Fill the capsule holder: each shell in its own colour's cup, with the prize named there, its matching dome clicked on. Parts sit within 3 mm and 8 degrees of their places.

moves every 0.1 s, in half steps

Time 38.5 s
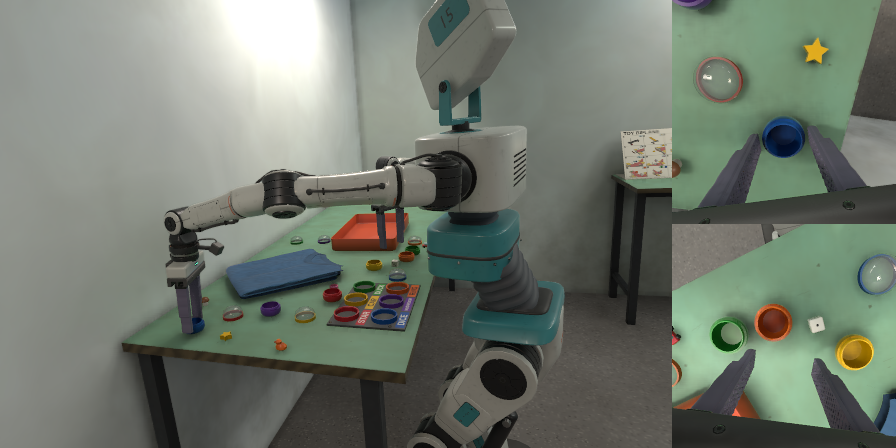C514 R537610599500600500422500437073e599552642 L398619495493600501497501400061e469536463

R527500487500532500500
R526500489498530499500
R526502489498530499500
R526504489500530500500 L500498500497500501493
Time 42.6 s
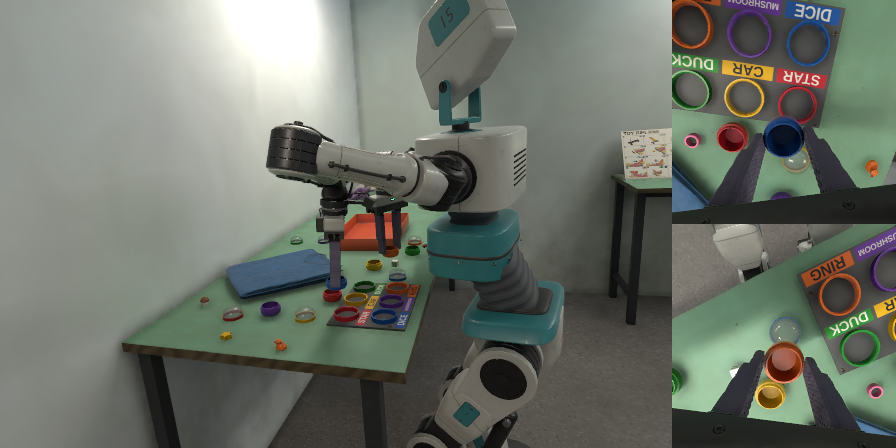C514 R530602558500600501423501436051e562545627 L489601503493600500497500400050e480514432

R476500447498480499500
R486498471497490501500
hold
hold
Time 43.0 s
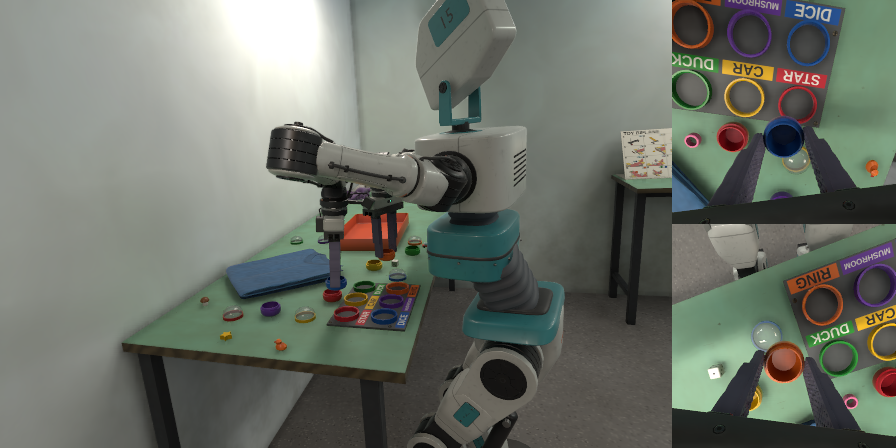C514 R527602553500600500427500431051e556545622 L489601503493600500497500400050e480514431

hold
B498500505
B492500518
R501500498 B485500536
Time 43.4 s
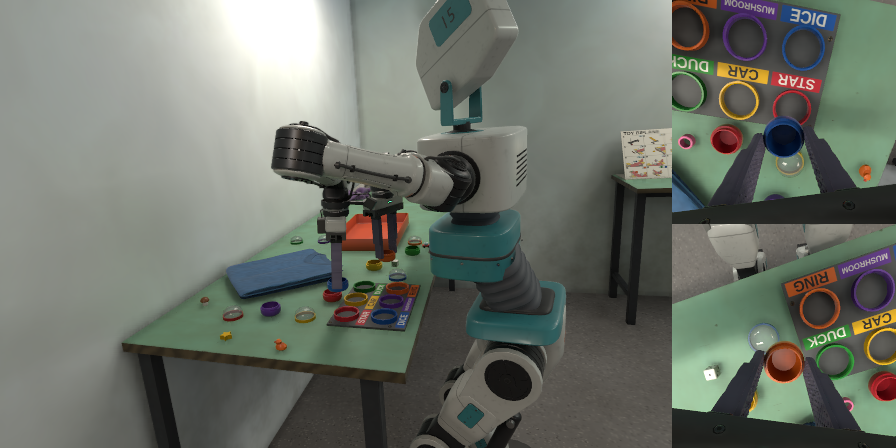C514 R527602551500600499429499430051e554545620 L490601500493600500499500400050e482514428

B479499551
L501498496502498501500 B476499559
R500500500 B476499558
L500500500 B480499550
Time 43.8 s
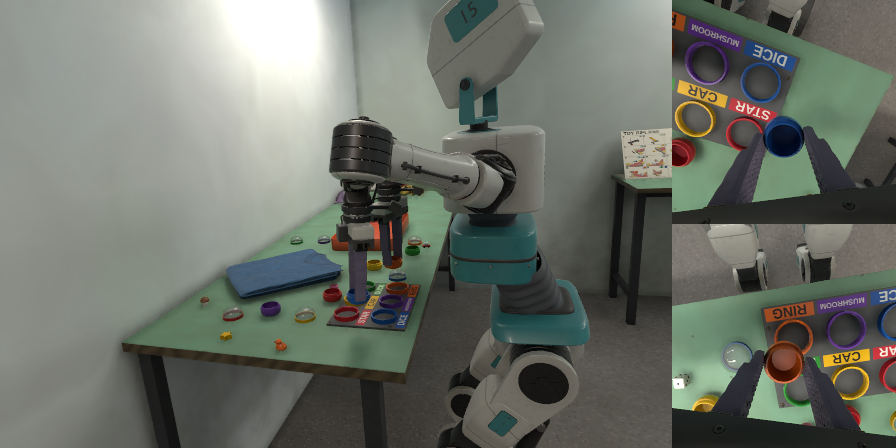C514 R530602533500600500443500418051e545545608 L504601476493600499519501402050e506514407

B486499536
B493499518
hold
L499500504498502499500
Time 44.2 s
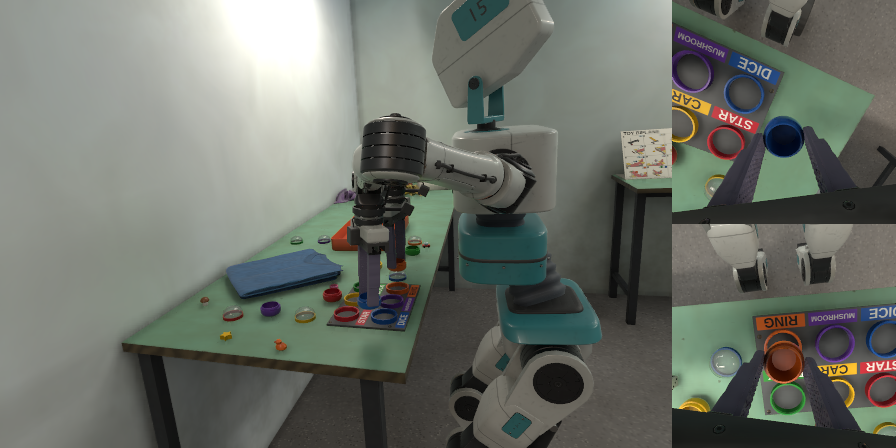C514 R531602530500600500447500415051e541545603 L508601471493600499523500403050e517514399

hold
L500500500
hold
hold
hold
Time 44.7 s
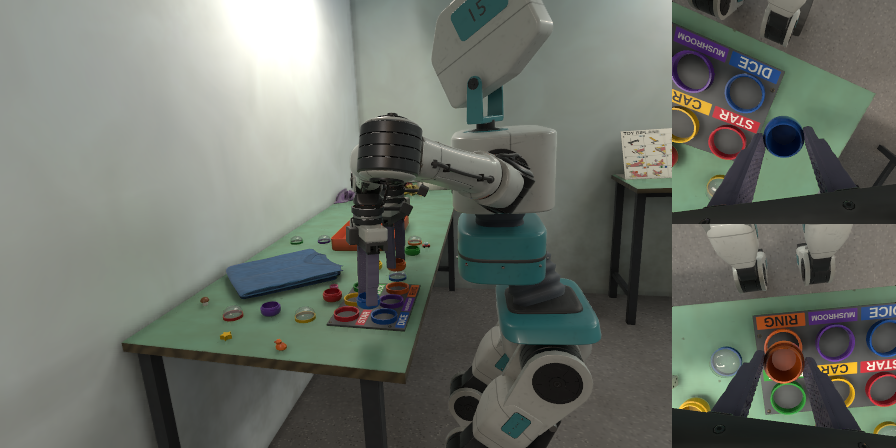C514 R531602530500600500447500415051e542545604 L507601472493600498522500403050e516514400

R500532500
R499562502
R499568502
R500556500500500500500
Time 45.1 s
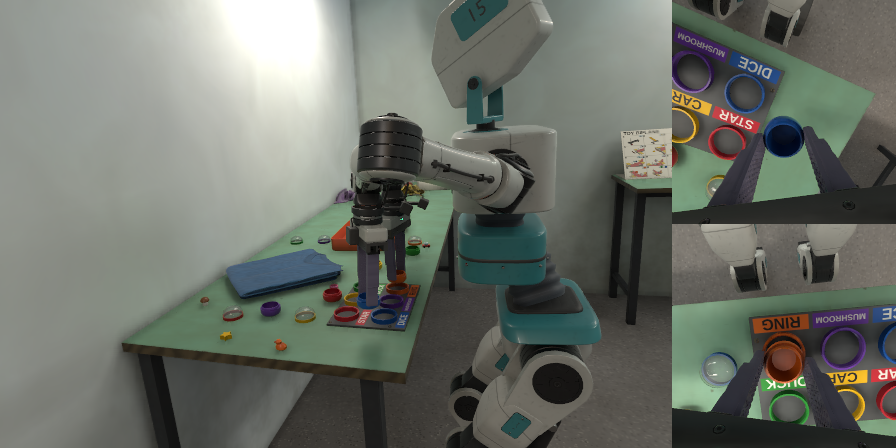C514 R531613530500600500447500415051e543551604 L508601472493600498522500403050e516514400

R500536500
R500518500500500500510
R499506502500500500508
hold
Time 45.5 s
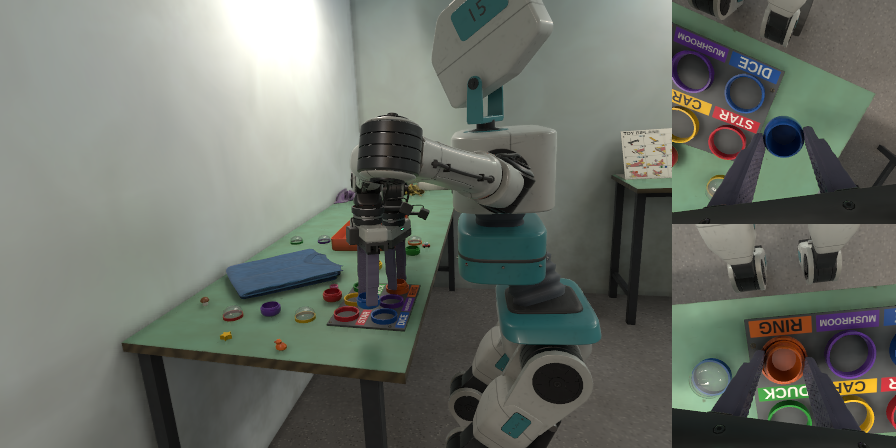C514 R531618530500600500447500415058e543553604 L508601472493600498523500403050e516514400

R500500500
hold
hold
L501500503
L504500510500504500500
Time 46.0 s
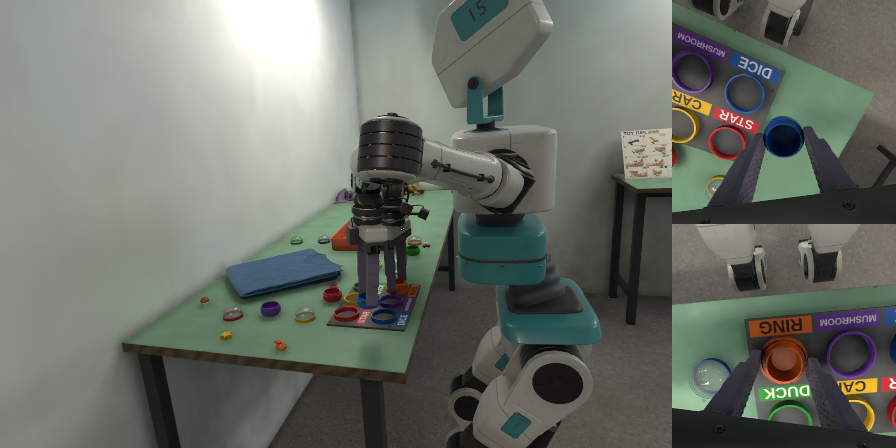C514 R531618530500600500447500415059e543553604 L508601472493600498523500403050e516514401

R500496500 L513502522500508500500
R500484504 L524510542500512500500
R497468514 L532518560500516500500
R488464547 L533532563500518500500
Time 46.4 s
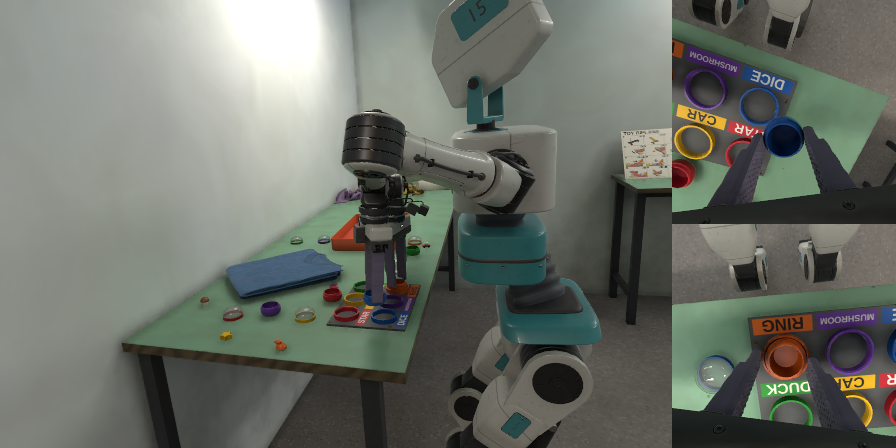C514 R531614531500600500447500415059e544551605 L512603480492600498514499401050e510512411

R480468578 L530542555503516499500e462500573
R473482599 L518538535503510499500e474508548
R471494605500500500514 L509528514
R470500607 L503516503500502500500
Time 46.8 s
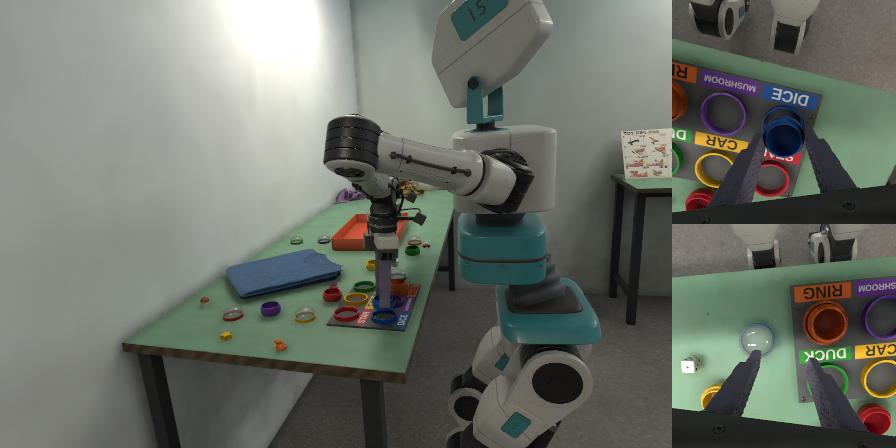C514 R526610551500600499447499415059e556547620 L517611488493600499506500400050e504513422

R471500605
R473500605
R475504600
R481510574
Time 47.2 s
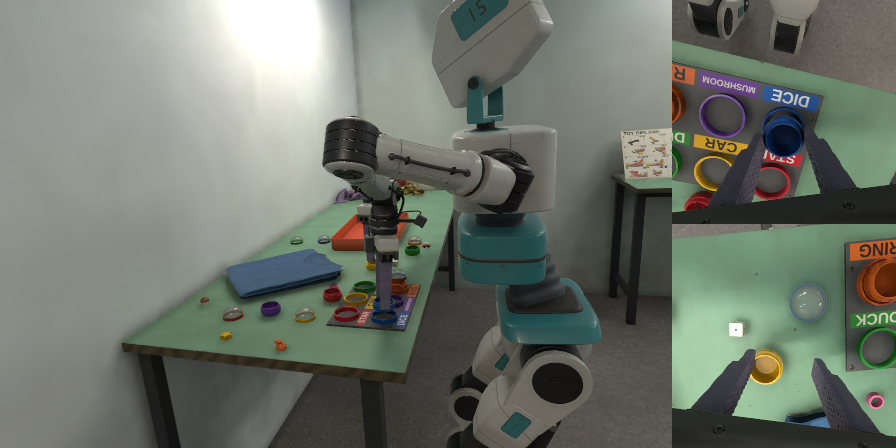C514 R521610574500600499447499415073e570546631 L517612488493600499505500400050e503514423

R487514544
R493510519
hold
hold
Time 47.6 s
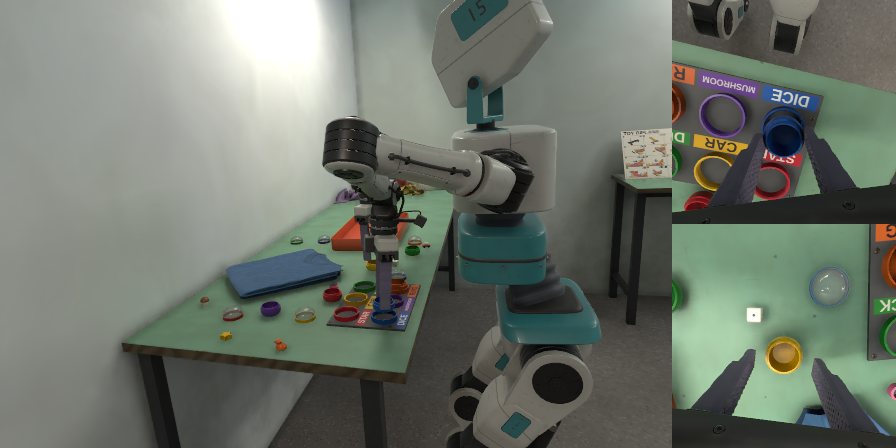C514 R519612580500600499447499415073e573546632 L517612488493600499505500400050e503514423

R500514500 L498510499
R500526500502500501500 L498520499
R500530500 L500524500
R498526499 L501522498502500501500
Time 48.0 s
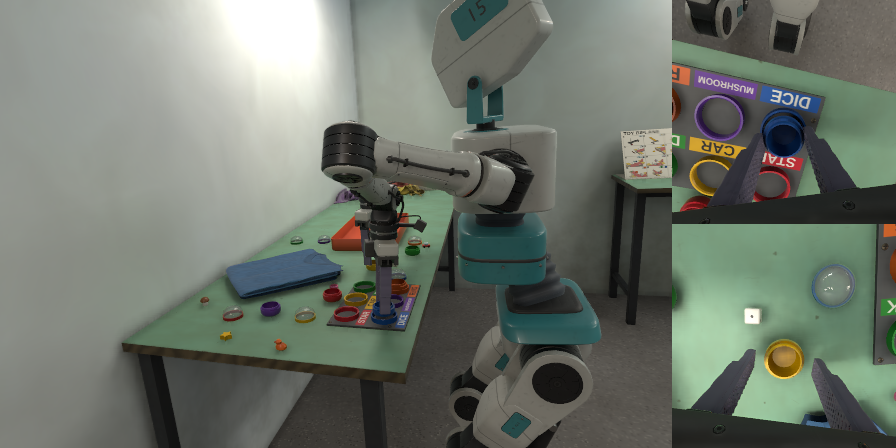C514 R519616580500600500447500415073e573548632 L517615488493600499505499400050e502516424

R500518500 L501516498
R500512500 L500512500
hold
hold
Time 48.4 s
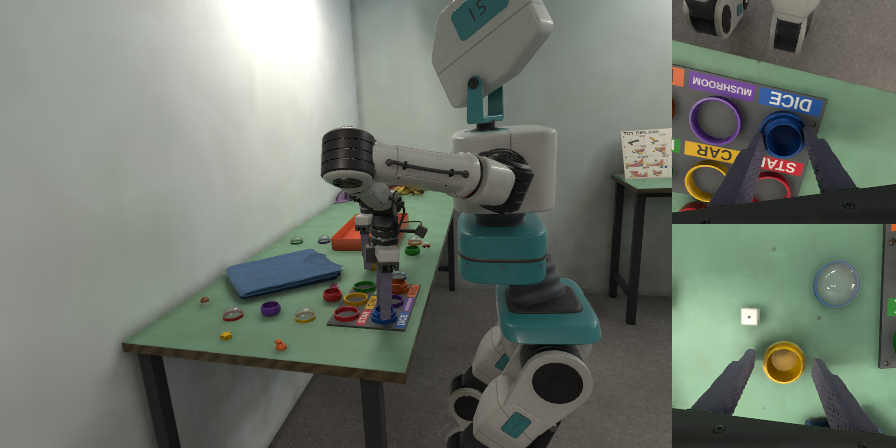C514 R519619580500600500447500415073e573549632 L517618488492600500505500400050e502517424

R500500500500500500472 L500502500500500500510
L500502500500500500508
hold
hold
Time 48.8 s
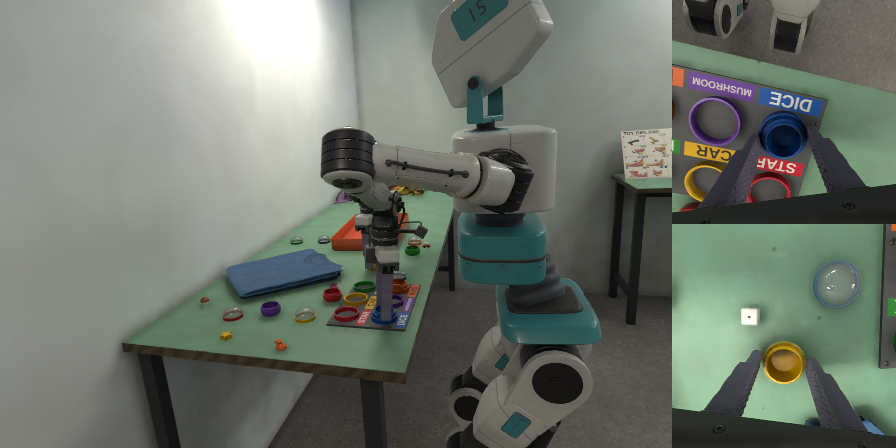C514 R519619580500600500447500415053e573550632 L517618488492600500505500400058e502517424

hold
hold
R500498500 L500498500
R499488497500500500493 L500490500
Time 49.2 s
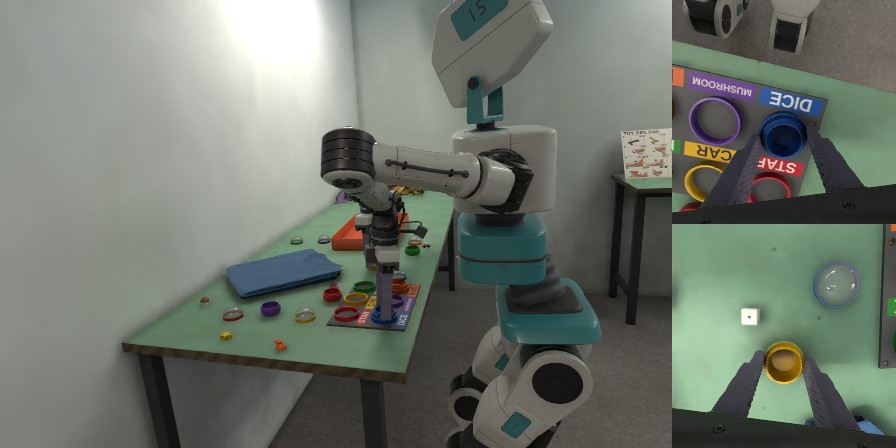C514 R519619580500600500447500415051e573549632 L517618488492600500505500400058e502517424

R497476490500500500504 L498480499
R494464472 L488464493
R489454448500498500500 L474454485
R480458421500496500500 L451452472
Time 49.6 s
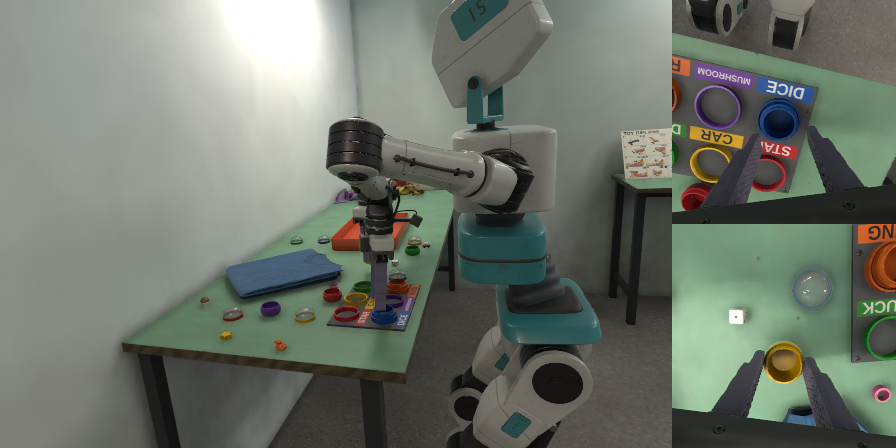C514 R517612574499600500448500415050e568547629 L514611487492600500505500400058e505514419

R477470402501496498500 L429458461e536490441
R473482395500496500500e420490431 L415472453e533500444
R474492393500496500500 L411484449e527510455
R474498393497496501500 L409494448
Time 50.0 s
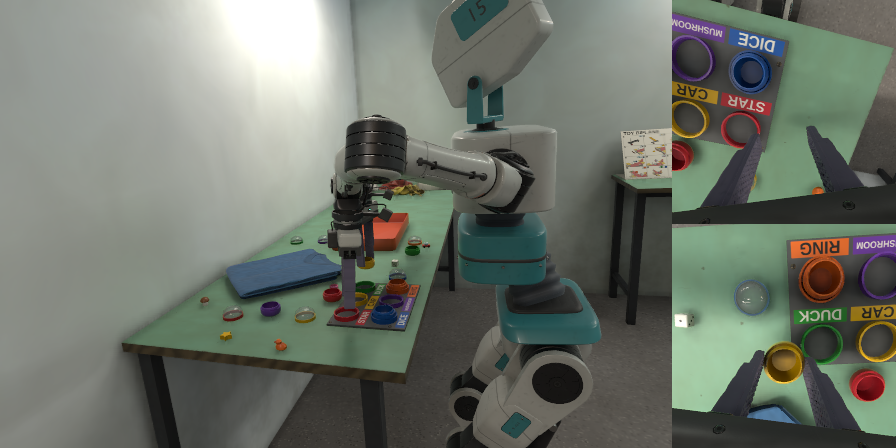C514 R511607549501600501451501413051e550545615 L494604476493600500505501400058e512514406

R474502393497496501500 L407500448
R474500393499496502500 L409500448
R475502395500496500500 L414500451
R478508405499496502500 L426500459
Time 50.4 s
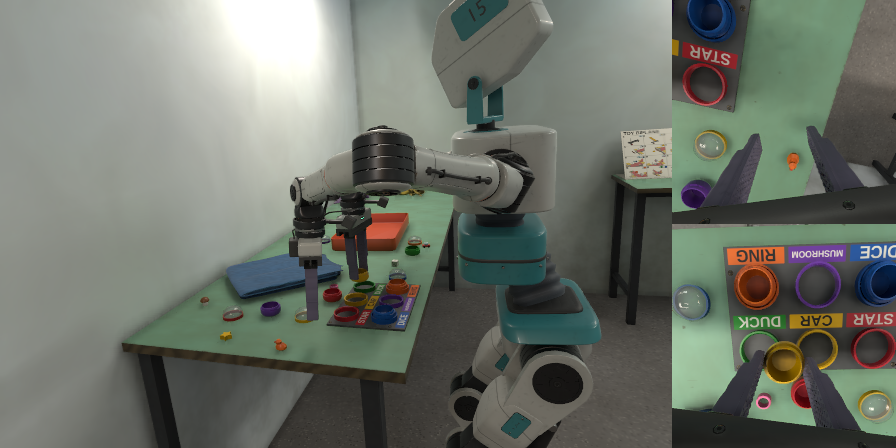C514 R505607529501600501453501412051e537546595 L477604467493600500505501400058e514518402

R482516422497496501500 L440500467
R488520450 L460500477
R493520475 L475500488
R497512492 L489500496
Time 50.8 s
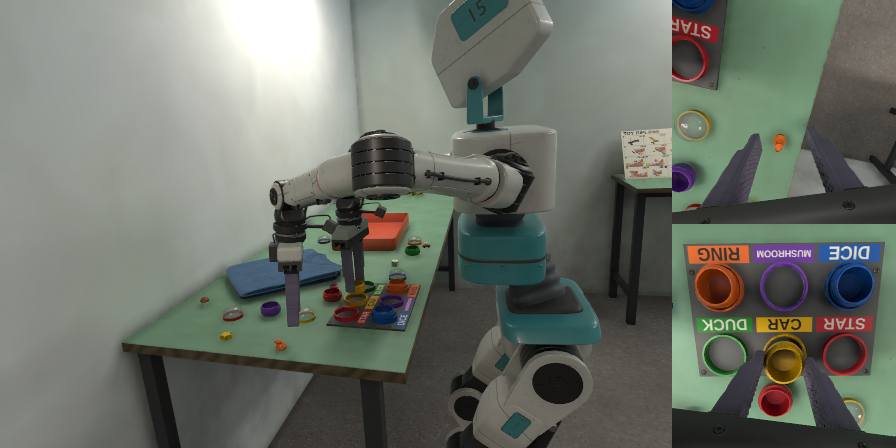C514 R502612516500600500454500411051e533547584 L466604462493600500505500400058e513520402

hold
hold
hold
R500510500
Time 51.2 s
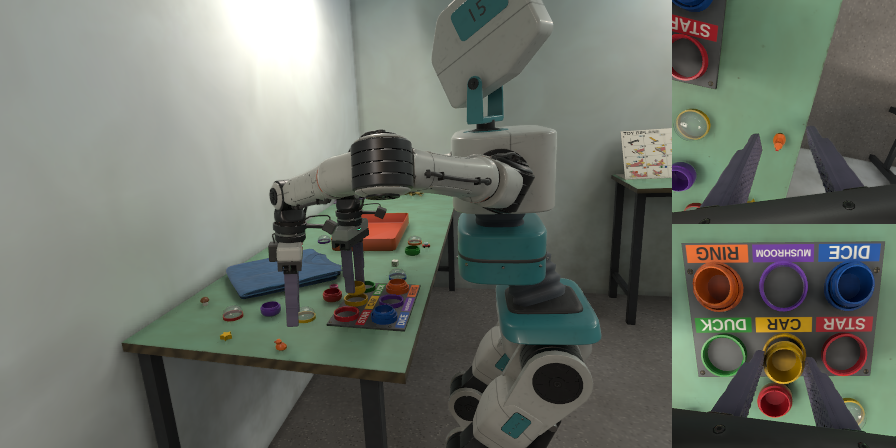C514 R502612516500600500454500411051e533548584 L466604462492600500505500400058e513520402

R500520500
R500524500
R500522500
R500516500
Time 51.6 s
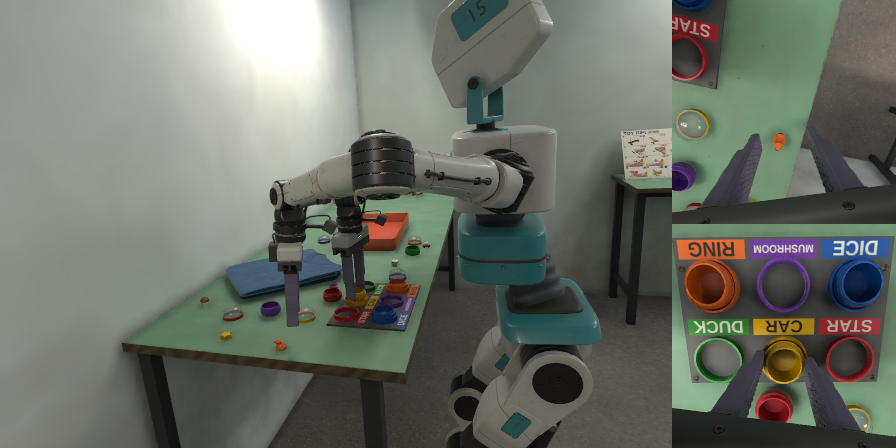C514 R502617516500600500454500411051e534550584 L466604462492600500505500400058e513520402

R500510500500500500510
R500506500500500500508
hold
hold
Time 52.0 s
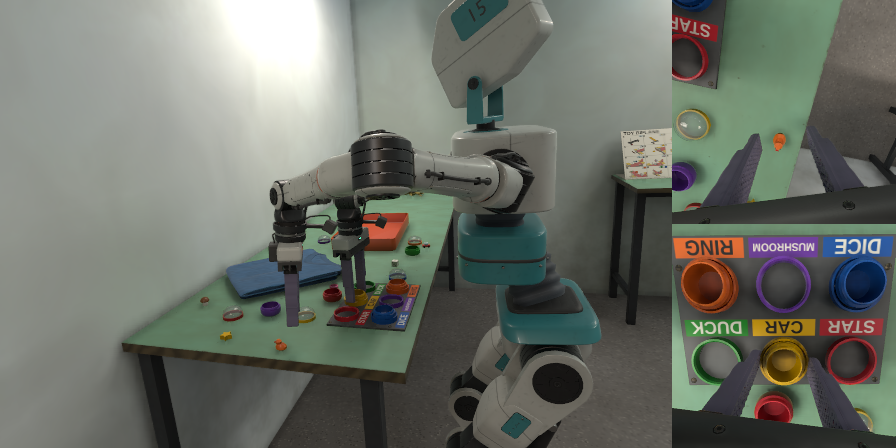C514 R502618516500600500454500411059e534551584 L466604462492600500505500400058e513520402

hold
hold
L501500503500500500515
L504500517e492490514
R499496502 L510500539499504497500
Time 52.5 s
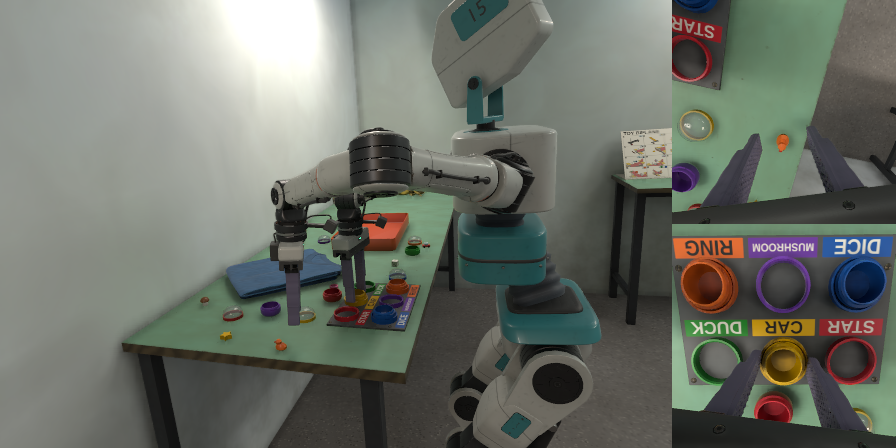C514 R502618516500600500454500411059e534551584 L467604464493600500505500400058e513519403

R500482504 L517498569499506497500
R504468512 L523500593501506496500
R520464540500498500500 L529500606501508496500e461486575
R536468572 L528500608501508498500e465482583
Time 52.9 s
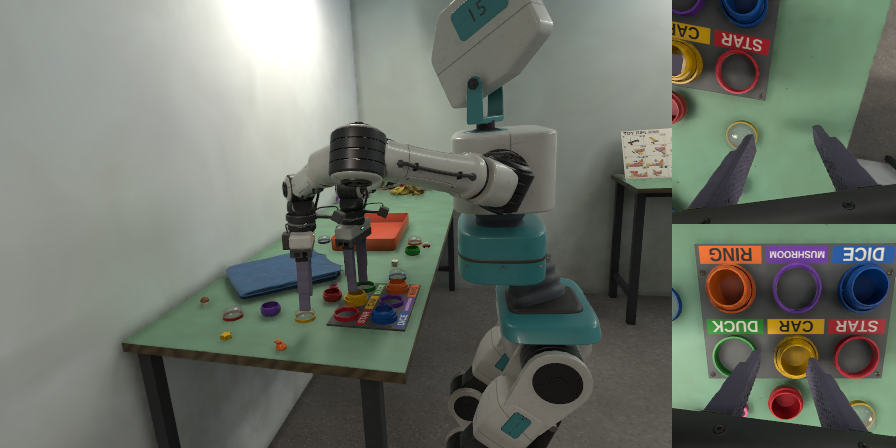C514 R505611523500600500455500411059e535548589 L473604484495600500499500400073e506516416

R545482593 L530500609501508498500
R549494599500500500482 L530500607500508496500
R549500599 L529502606500510496500
R549502599501498498500 L529506606501510496500
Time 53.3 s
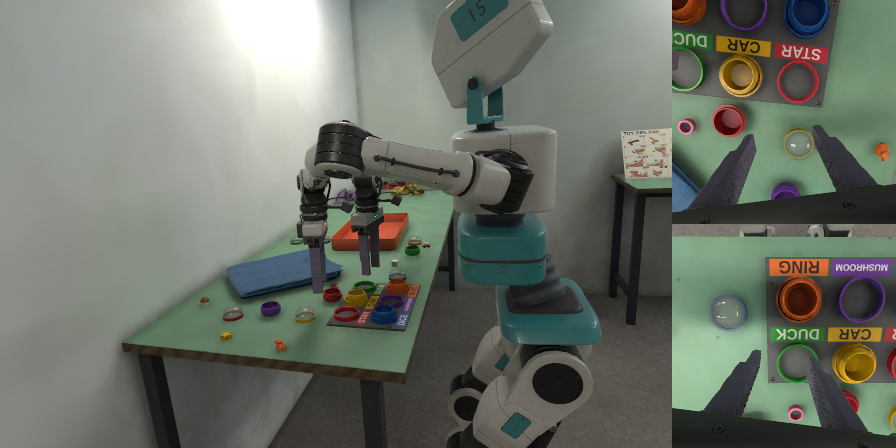C514 R516610544499600500455499410053e546547610 L480604508498600499492499400073e500515436

R550502600 L526518603501508496500
R550500600 L523530593501506496500e491516587
R548500601503498499500 L517534565503504499500
R549500599 L510532534502504501500
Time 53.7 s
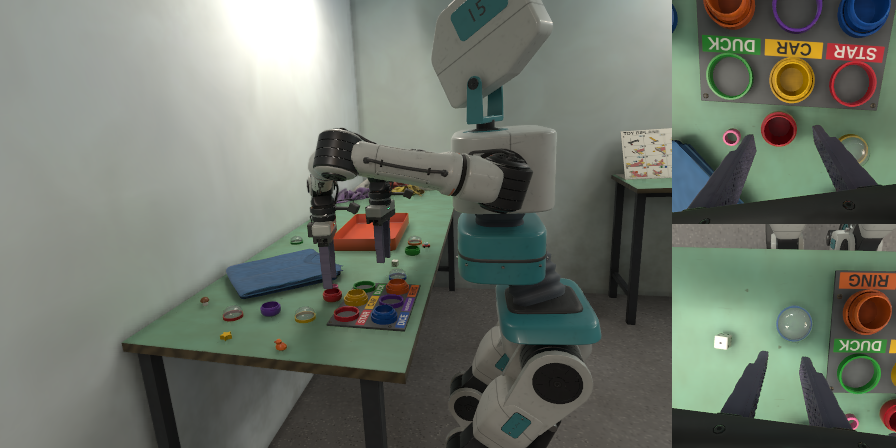C514 R527610565499600500457500410041e564546627 L485610525500600499488499401073e498518454

R548502597 L504522512
R545504591501498498500
R533510567
R519514540
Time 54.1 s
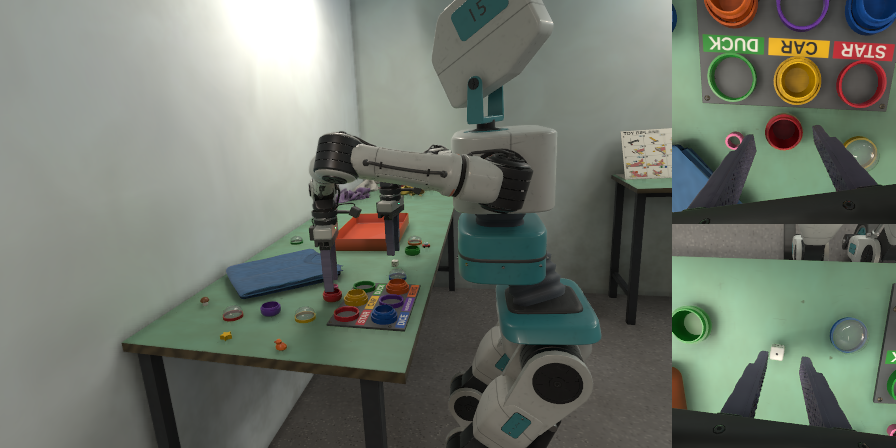C514 R536611582499600500458500409041e586545637 L486612526500600500487500401073e498520456

R508512518
hold
R500500500
hold
R500502500 L500502500
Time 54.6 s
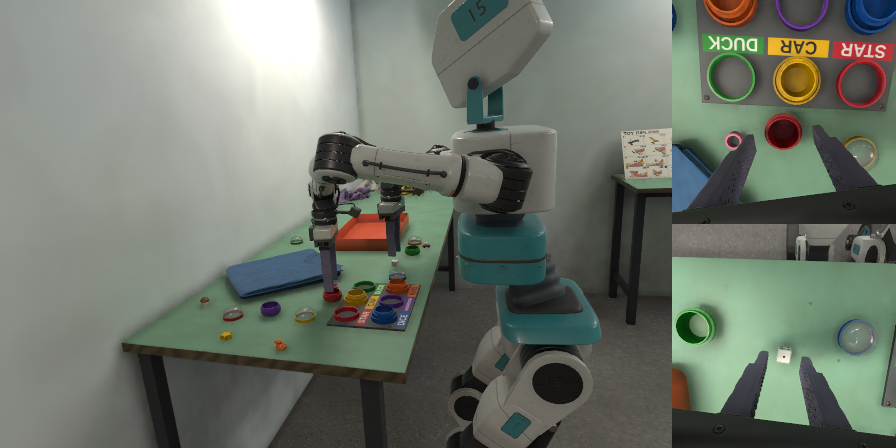C514 R537612583500600500458500409041e588545638 L486612526500600500488500401073e498520456

R500512500500502500500 L499512502
R500522500500504500500 L499524502
R498526499 L500528500
R500524500 L500526500
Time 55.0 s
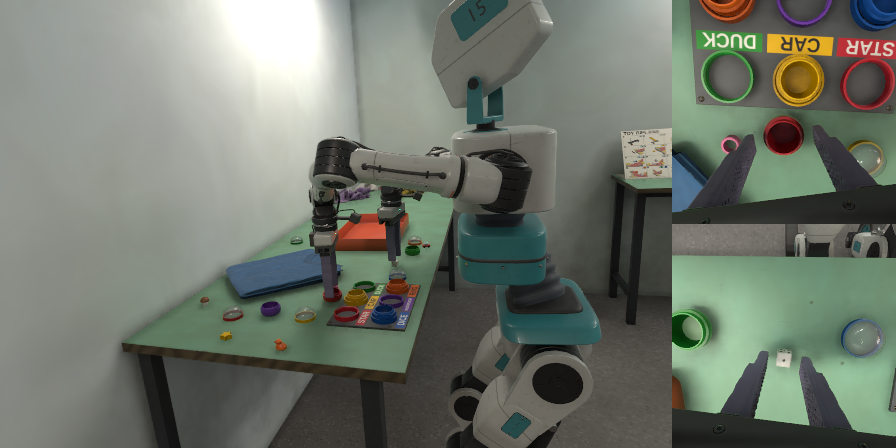C514 R536617583500600500456500410041e588547638 L485617526500600500488500401073e497522456

R500518500 L500518500
R500512500 L500512500
R500506500
hold
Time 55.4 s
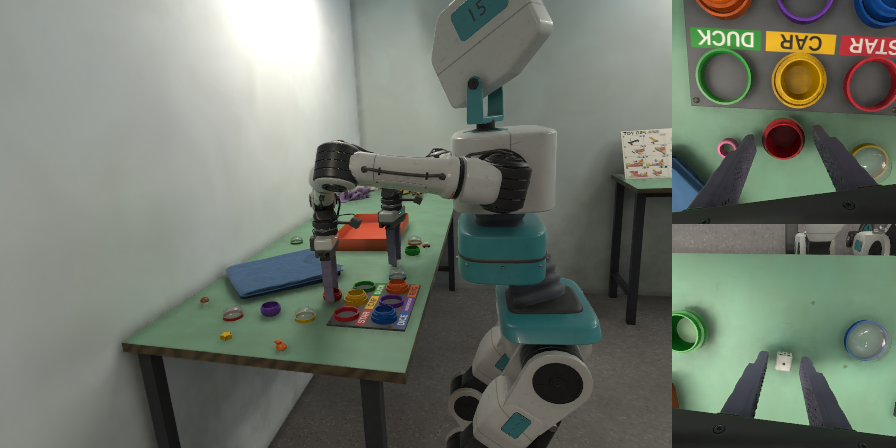C514 R536619583500600500456500410041e588548638 L485619526500600500488500401073e497524457

hold
R500500500500500500475 L500500500500500500472
hold
hold
hold
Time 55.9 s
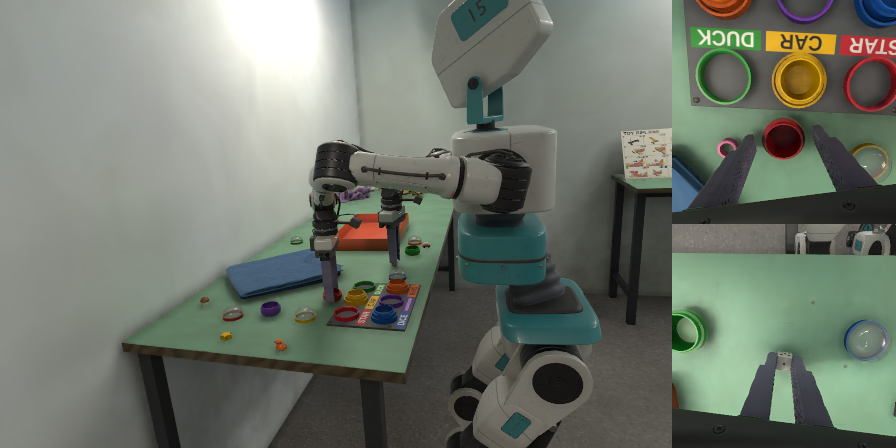C514 R536619583500600500456500410019e588548638 L485619526500600500488500401068e497524457

hold
hold
R500500500500500500495
hold
R500492500 L500492500500500500494
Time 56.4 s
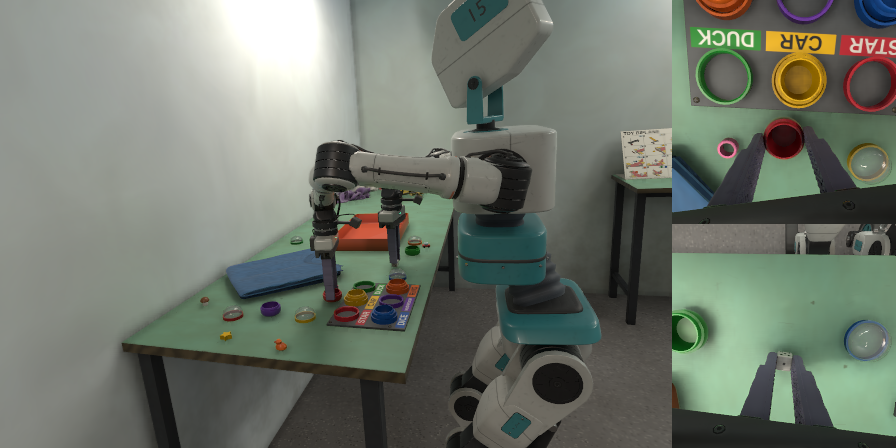C514 R537619583500600500456500410019e588548638 L485619526500600500488500401050e497524457

R499480497 L501478498
R500462483 L507456483
R500444461 L514438460
R500436435e439478480 L522440435
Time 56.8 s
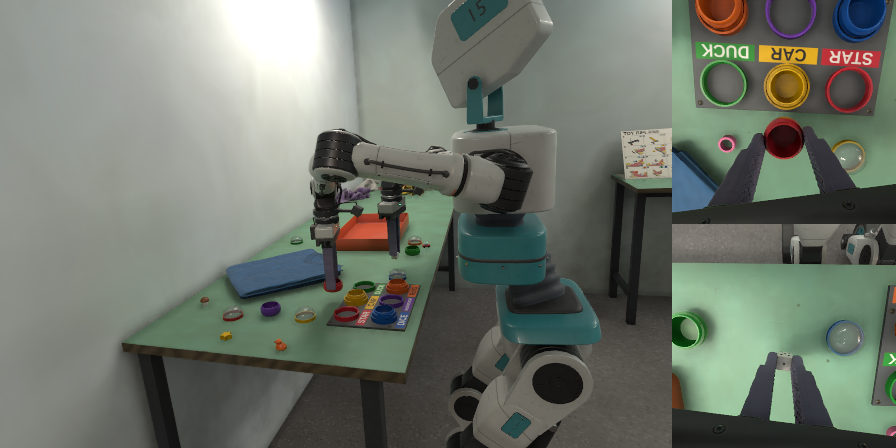C514 R536609578499600500456500410019e584546637 L487609520499600500488500401050e498519451

R500444414e416478467 L529464412
R499460405 L532492403
R501474406 L532514405e519494415
R501486423 L525526426
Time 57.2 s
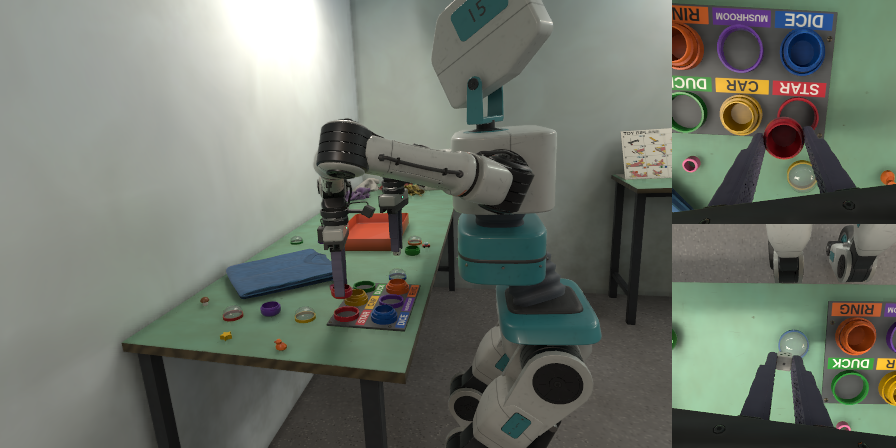C514 R536601558500600501456501410019e565542628 L493608500500600501488501401050e501514431

R500496446 L515530457
R499500471 L507524481
R500500489 L502510494
hold
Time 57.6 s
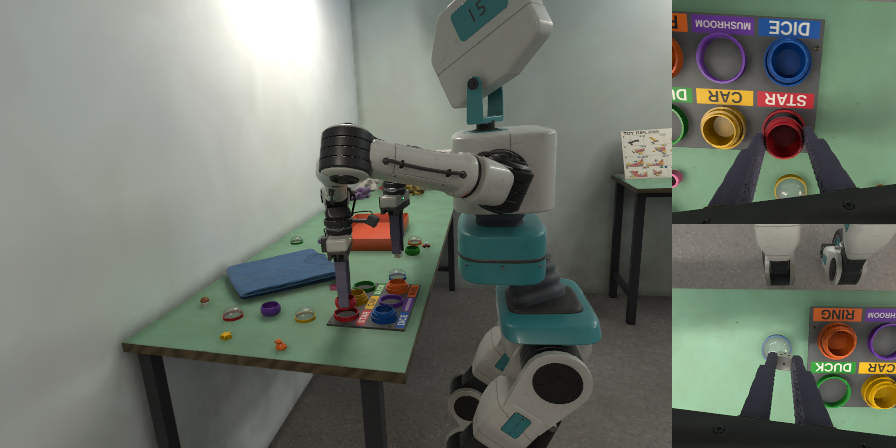C514 R536601552500600500456500410019e558542623 L495612496500600500488500401050e502516426

hold
hold
hold
L500510500
L500522500
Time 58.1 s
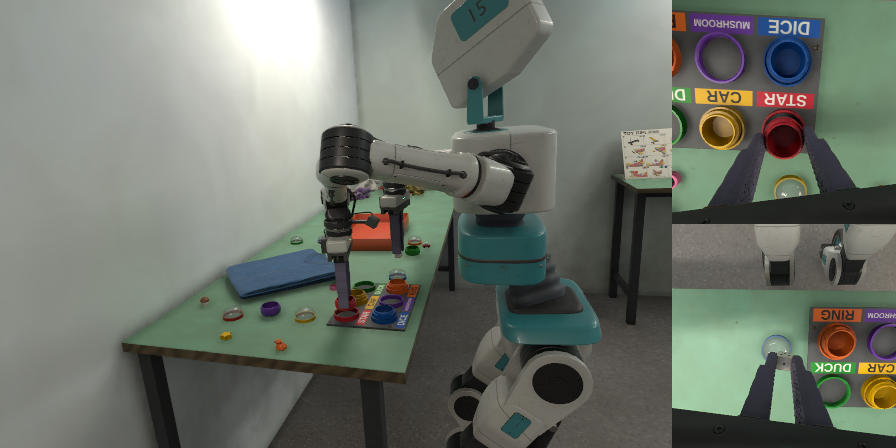C514 R536601552500600500456500410019e558542623 L495613496500600500488500401050e501516426

L500526500
L500522500
L500516500
L500510500500500500510
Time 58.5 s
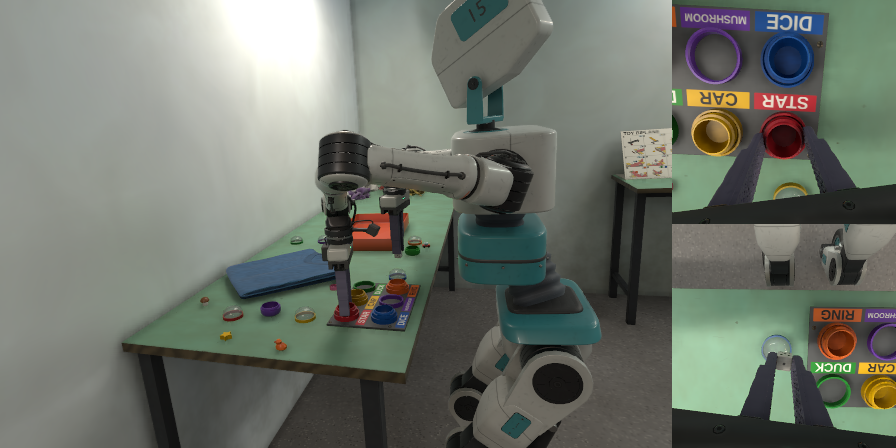C514 R536601552500600500456500410019e558542623 L495617496500600500488500401050e500519427

L500506500500500500509
hold
hold
hold
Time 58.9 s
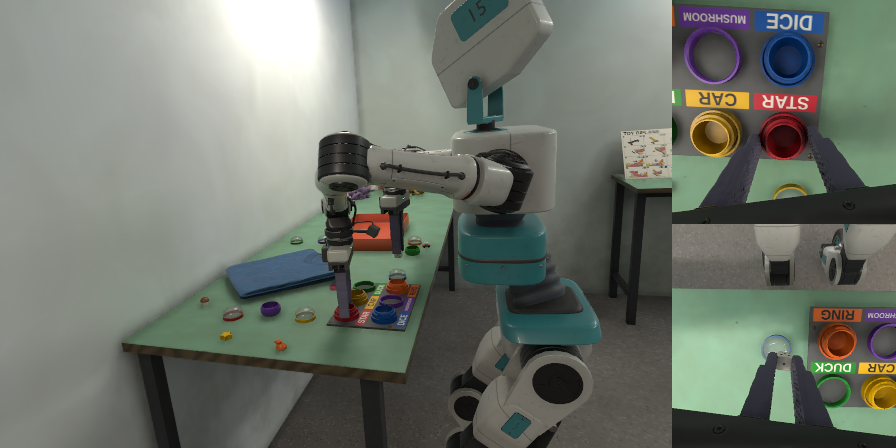C514 R536601552500600500456500410019e558542623 L495618496500600500488500401059e500519428

hold
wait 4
R499500497 L500496500
R494500483 L497484501
R490500461500498500500 L490470498
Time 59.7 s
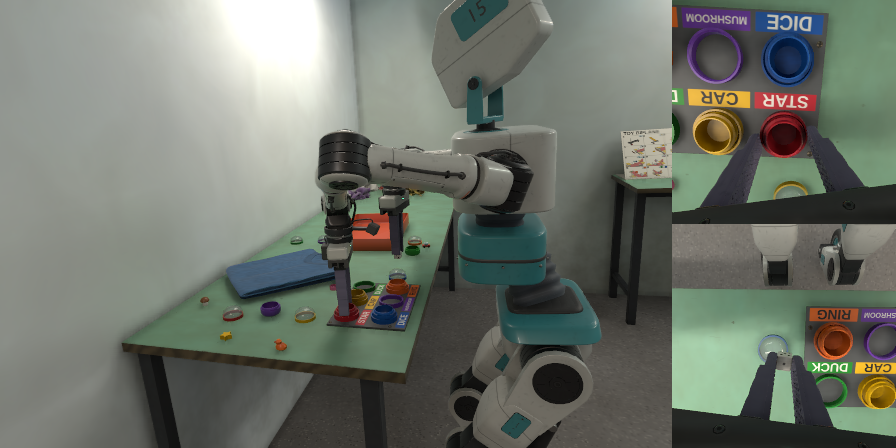C514 R535601551500600500456500410019e557542622 L494616496500600500487500401059e501519427

R482500432500496500500 L459464490501496503500
R476500409500494500500 L423466482500494504500e508488486
R473500395499494502500 L401480478500494504500e502496494
R472500392497494501500 L394492475500496506488e497508501
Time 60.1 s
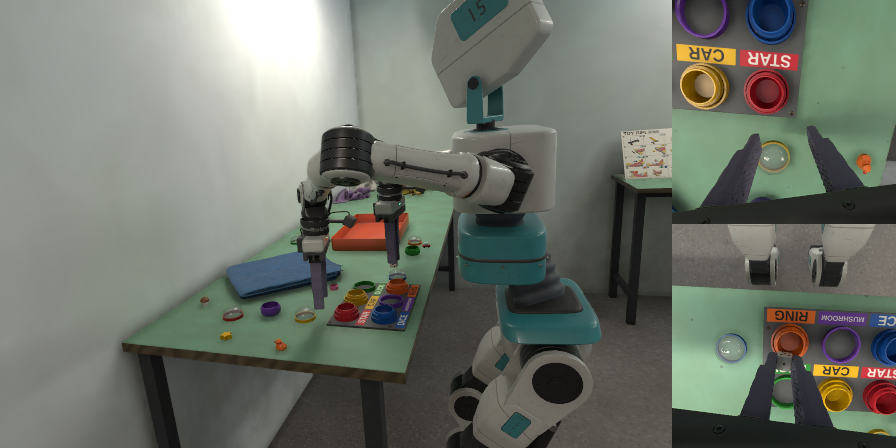C514 R530601533500600501460501409019e542542605 L480610493498600500491500400059e502517425

R472500392497494501500 L392500474500494506500e493516506
R472500392497492501500 L389502475500494506500e492514514
R472500392497492501500 L389500475501494509500
R474504393497494501500 L389500475501494509500
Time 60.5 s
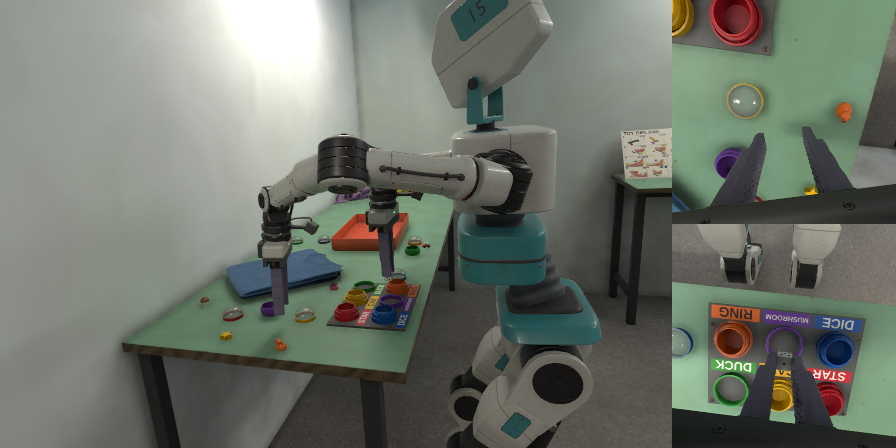C514 R523601509500600501465501406019e533541583 L456610488493600501495500400047e500520428

R473516396499494502500 L389500477499494508500
R473528405499494502500 L390502478499494508500
R482534432497496501500 L394502479499494508500
R491532464 L400502480499494508500
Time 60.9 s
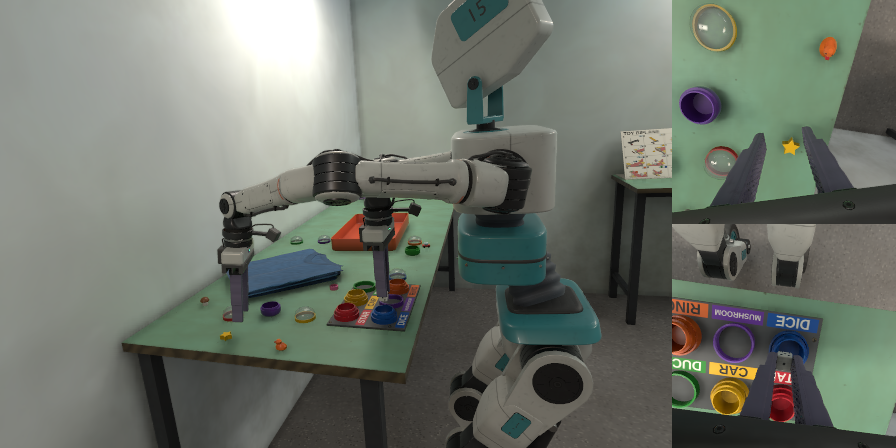C514 R518607489500600501468501405019e530542563 L429610483489599500500500400047e497527437

R496520488 L428506486
L458512492500498504500
L480510496
R500500500
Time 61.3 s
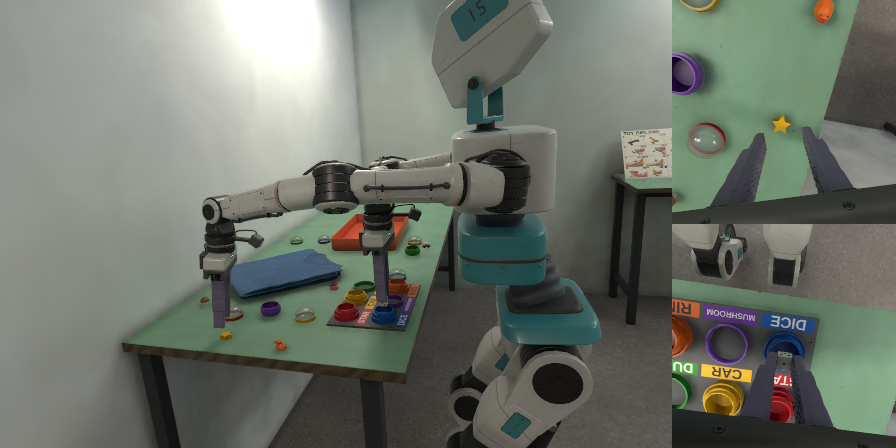C514 R517609488500600500468500405019e530544562 L421612481487599500502500400047e495533446

hold
hold
R500514500 L500516500
R500528500 L499532502
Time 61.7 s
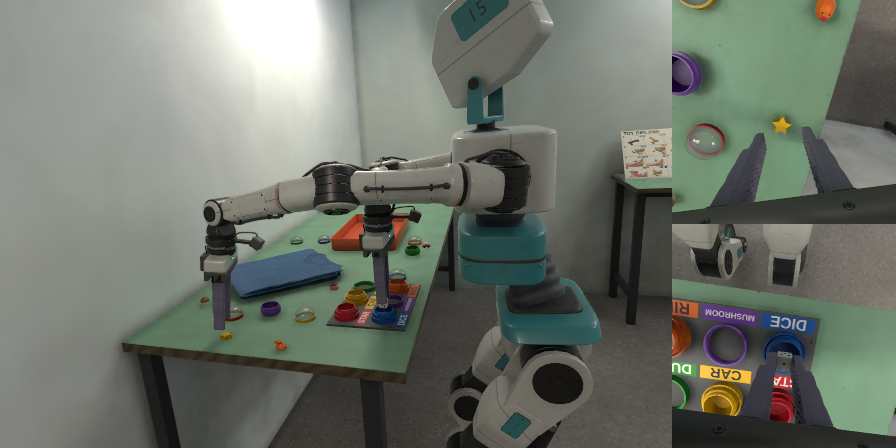C514 R517611488500600500468500405019e530544562 L421614481486599500502500400047e495533446

R500528500 L499540502500502500500
R500520500 L499536502
R500512500 L500526500
R500506500 L500514500
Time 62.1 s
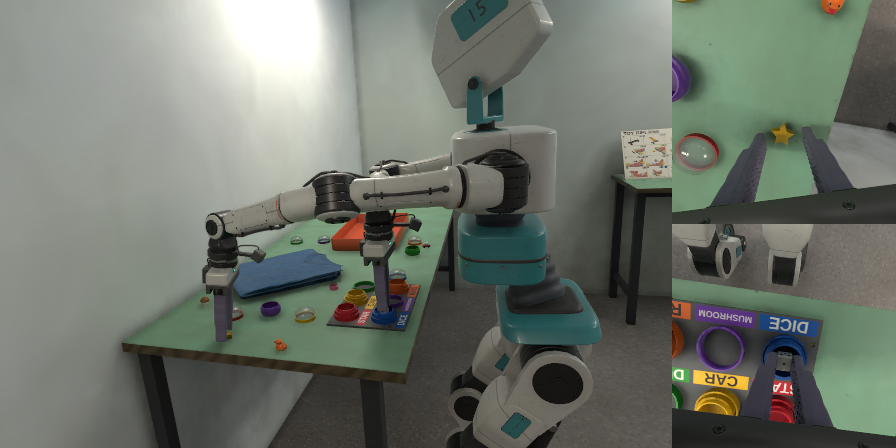C514 R517615488500600500468500405019e530547562 L421621482486599500501500400047e495538447

hold
hold
R500500500500500500510 L500500500500500500475
R500500500500500500507
hold
